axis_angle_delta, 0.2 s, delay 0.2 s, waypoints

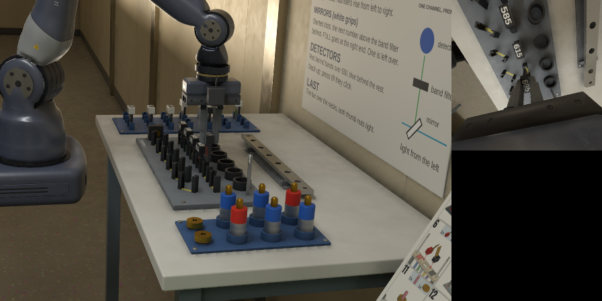R 409 -173 104, 1 0 -100, 100 0 1, 15. Base. Camera 37 -1519 505, 28 91 -29, 96 -27 6

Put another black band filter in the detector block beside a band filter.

position: 0.0 0.0 -1.9; rotation: 0.61 0.29 0.74 0.3; gripper: 0.0
base: 0.0 0.0 0.0
